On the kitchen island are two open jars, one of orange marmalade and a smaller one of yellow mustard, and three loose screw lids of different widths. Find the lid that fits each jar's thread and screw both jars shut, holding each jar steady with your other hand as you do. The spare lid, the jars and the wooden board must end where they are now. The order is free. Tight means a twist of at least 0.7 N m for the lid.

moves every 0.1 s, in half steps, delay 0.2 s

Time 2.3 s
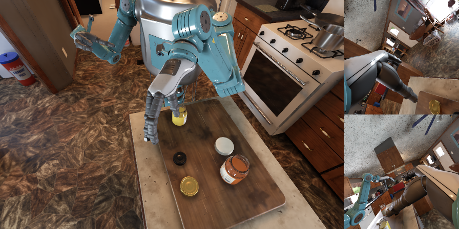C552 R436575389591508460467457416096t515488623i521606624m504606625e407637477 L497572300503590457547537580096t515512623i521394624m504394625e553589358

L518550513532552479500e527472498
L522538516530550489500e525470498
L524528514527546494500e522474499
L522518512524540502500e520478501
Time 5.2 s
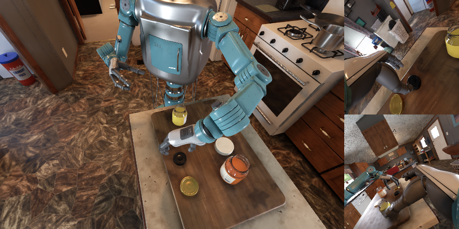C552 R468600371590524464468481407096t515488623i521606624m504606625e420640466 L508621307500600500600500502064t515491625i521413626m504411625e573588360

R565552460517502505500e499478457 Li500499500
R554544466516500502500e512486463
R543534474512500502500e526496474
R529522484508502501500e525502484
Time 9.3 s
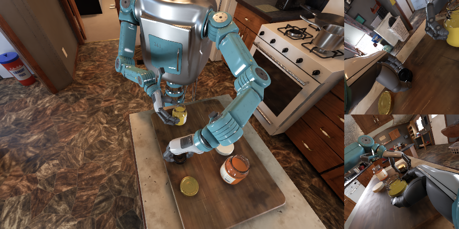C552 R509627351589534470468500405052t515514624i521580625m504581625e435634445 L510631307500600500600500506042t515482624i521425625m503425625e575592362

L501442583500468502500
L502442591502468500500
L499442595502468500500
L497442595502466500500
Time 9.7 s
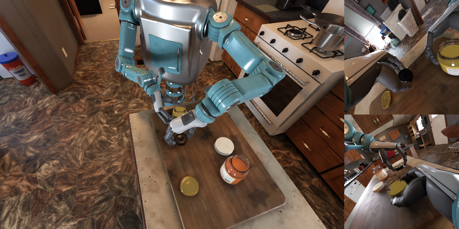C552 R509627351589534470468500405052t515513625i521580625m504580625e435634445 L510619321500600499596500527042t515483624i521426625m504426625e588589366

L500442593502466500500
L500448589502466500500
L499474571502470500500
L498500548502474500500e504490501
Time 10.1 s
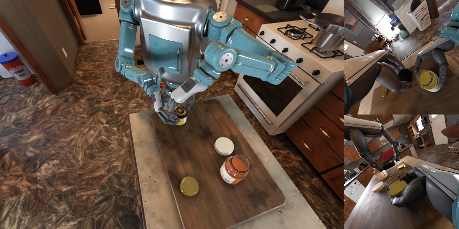C552 R509627351589534470468500405052t515513625i521580625m504580625e435634445 L510606342500600499586500550042t515483624i521426625m504426625e596583370

L500520524502480500500
L501528508502488500500
L500522500502494500500
hold
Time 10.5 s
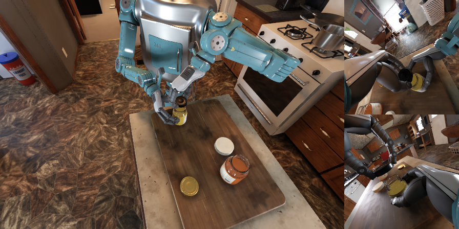C552 R509627351589534470468500405052t515513625i521579625m504580625e435635445 L510607351500600499576500565042t515483624i521426625m504426625e598581371

hold
hold
L500508500
L500516502
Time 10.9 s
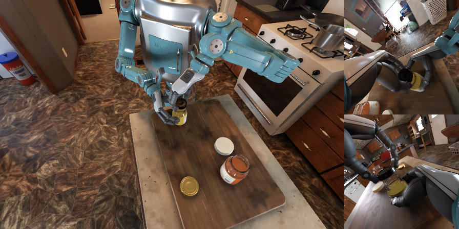C552 R509627351589534470468500405052t515513625i521580625m504580625e435635445 L510609351500600500575500566042t515483624i521426625m504426625e598582371

L500518502
L500516500500502500500
L502512498500514500500
L502510498500526500500
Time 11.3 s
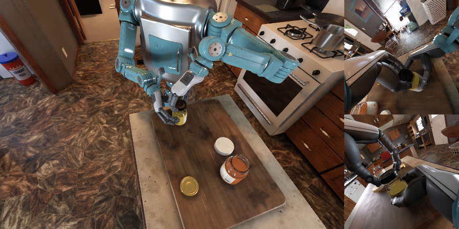C552 R509627351589534470468500405052t515513625i521580625m504580625e435635445 L510611351500600500575500566042t515483624i521426625m504426625e599583372

L500510500500534500500t502464488
L498510500500536500500
L500506498500536502500
L500502500500534502500
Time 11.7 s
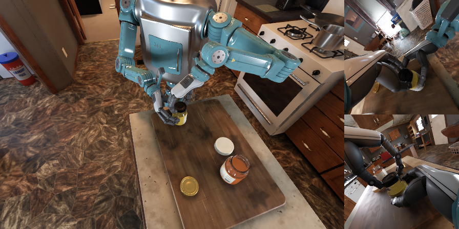C552 R509627351589534470468500405052t515513625i521580625m504580625e435635445 L510614351500600500587500549042t515483624i521426625m504426625e601583373

L500502500500522500500
R500500500
hold
hold
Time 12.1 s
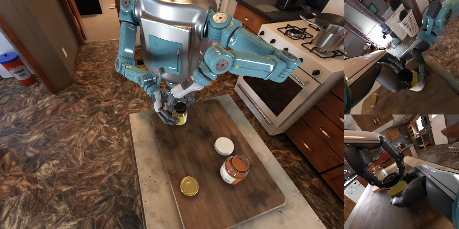C552 R509627351589534470467500405052t516513625i520580625m504580625e435635445 L510615351500600500595501532042t515483624i522426625m504426625e601583374

L500502500500542498500
L500506500500586498500
Rt501538489m501487497 L500506498500602500500
L500506500500604500500
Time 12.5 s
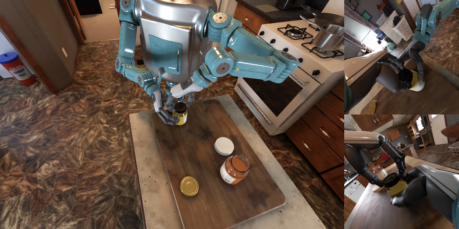C552 R510627351589534469467500405052t516513625i520580625m504580625e435635445 L510615351500600500598500520042t515483624i522426625m504426625e600584373

L500506500500604500500e425514460
L500506498500604498500
L500504498500604498500
L498506500500604498500e410492466
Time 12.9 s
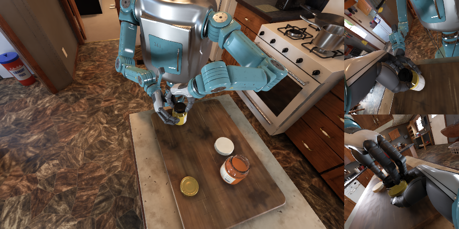C552 R509627351589534469467501406052t516513624i520580625m504580625e435634445 L510615351499600500585500447042t515483624i522426625m504426625e589588366

L498506500498604498500e421462471
L498504498498604498500e431442477
L500506498498602498500e440426484
L498506498498600498500e443412491
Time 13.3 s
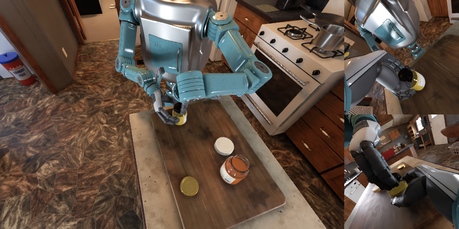C552 R509627351589534469467500406052t516513624i520580625m504580625e435634445 L510615351499600500514500401042t516483624i522426625m504426625e571585359

L498504498498602500500e447406500
L498504498498598500500e449420504
L500504498498564500500t499464489e469450505
L500504498498526500500
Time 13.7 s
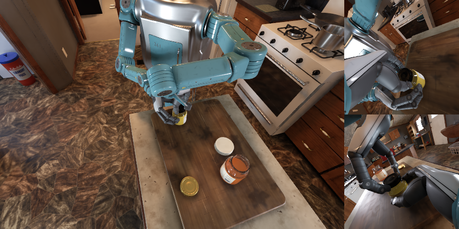C552 R509627351589534469467500406052t515513624i521579625m504580625e435635445 L510615351499600501443500418041t517483624i522426625m504426625e559567357

hold
hold
Lt500471492i499519495m501511497
Lt500488498i499508499m501504499
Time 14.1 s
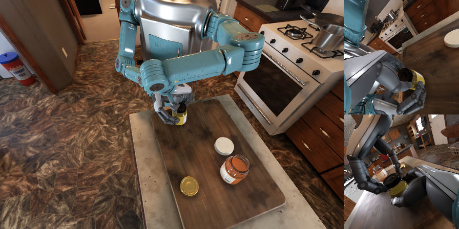C552 R509627351589534469467500406052t515513624i521579625m504580625e435634445 L511615351500600501428501431042t515483624i522426625m504426625e555561358

Lt500501500i500499500m500499500
Lt500501500i500499500
Lt500501500i500499500m500499500
Lt499502500i500499500m500498500
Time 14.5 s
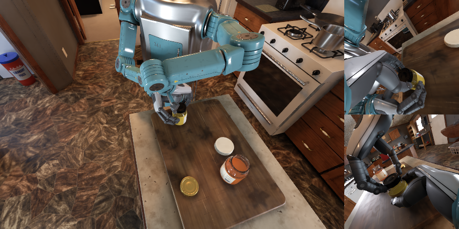C552 R509627351589534469467500405052t515513624i521579625m504580625e435634445 L510615351500600501428501431045t516485624i522424625m504425625e555561358

Lt499505500i499496500m500495500
Lt499509500i499489500m500490500
Lt500507500i499488500
Lt500503500i500495500
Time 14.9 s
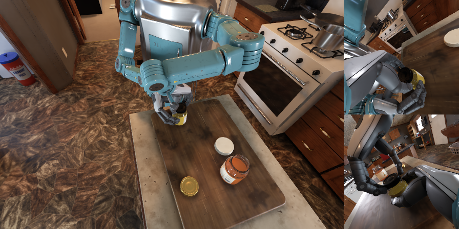C552 R509627351589534470467500405052t515513624i521580625m504580625e435634445 L510616351500600500428500431052t515488624i522421625m504421626e555561358

L500500500500494500500i500501500
L500500500500460500500e512484504
L500500498500418500500
L502498498500396500500e552496504
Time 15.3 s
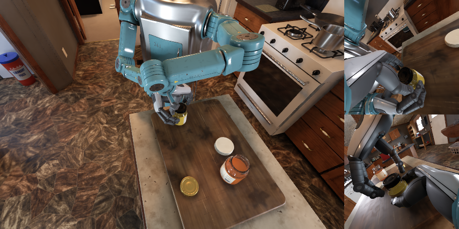C552 R509627351589534470468500405052t515513624i521580625m504581625e435634445 L510616351500600500431500427064t515493624i521413625m504414626e555561358

L502502500500392500500
L500500500500394500500
L502498502500394500500
L502498502500392500500
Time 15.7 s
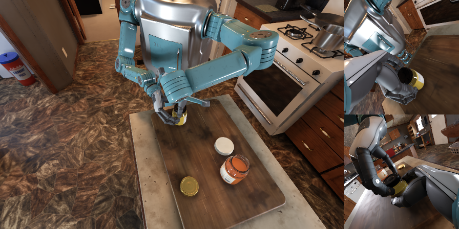C552 R509627351589534470468500405052t515514624i521580625m504581625e435634445 L510616350500600500490500400064t515493624i521414626m504414626e565560359

Re500500502 L502498502500392500500e594502535
L500500500500392502500
L500500502500394502500e582502545
L500500502500398502500
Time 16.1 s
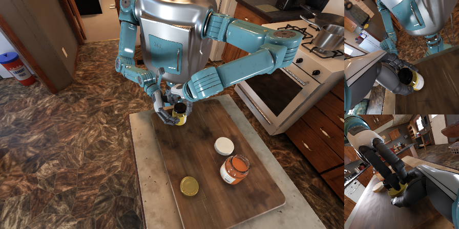C552 R509627351589534470468500405052t515514624i521580625m504581625e435634445 L510616351501600499573499431064t515493624i521414626m504414626e584561364

L498498502500404502500
L498498502502408502500e536496530
L498498502502414500500
L498500502502416500500e513498510
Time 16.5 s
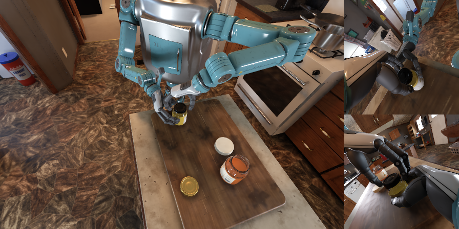C552 R509627351589534470468500405052t515514624i521580625m504581625e435634445 L510616351500600499600500499064t515493624i521414626m504414626e599562373

L500500500500414500500e502510498
L498500498500410500500e486510484
L499498496498432502500
L498498498498468502500e488508488
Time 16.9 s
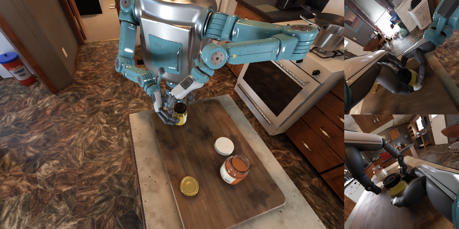C552 R509627351589534470468500405052t515514624i521580625m504581625e435634445 L510616351501600500581499558064t515493624i521414626m504414626e602562376

hold
hold
Lt500499500m500501500
Lt500493500i500506500m500506500
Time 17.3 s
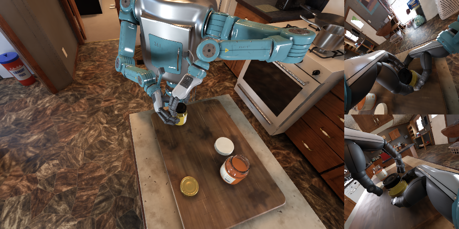C552 R510627351589534470468500405052t515514624i521580625m504581625e435634445 L510615351500600499566500575064t515493624i521414626m504414626e600563373

Lt500488500i500511500m500512500
Lt500488500i500512500m500512500
Rt504538489 Lt500489500i500512500m500512500
Lt500501500i500501500m501501500
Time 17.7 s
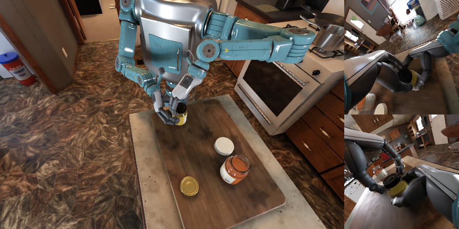C552 R509627351589534470468500405052t515514624i521580625m504581625e435634445 L510615351500600500566500575052t515487624i521420626m504420626e600563373

L500500500t501486498i499508498m501504498
Lt502471493i499517496m501508497
Lt503464489i499522494m500512496
L500500500500524500500i499522494
L502500500502560500500t504464488i499525493m501516495
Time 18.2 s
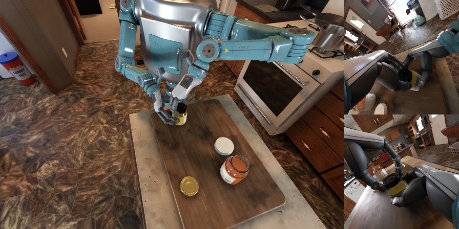C552 R509627351589534470468500405052t515514624i521580625m504581625e435634446 L510615351500600500566500575043t515483624i521425625m504424626e600563373

L502500500502582500500
L500500500500588500500
L500500498498590500500
L500500498500590500500
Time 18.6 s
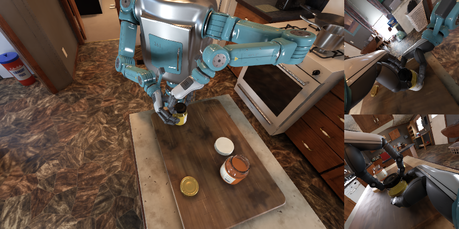C552 R510627351589534469467500405052t516514624i521580625m504580625e435634446 L510616351500600501592499539042t516482624i522425625m504425625e603565375

L500500500500592500500e464498472
L500500500500596502500
L500500500500598500500t500464488e437494460
L500500500500598500500
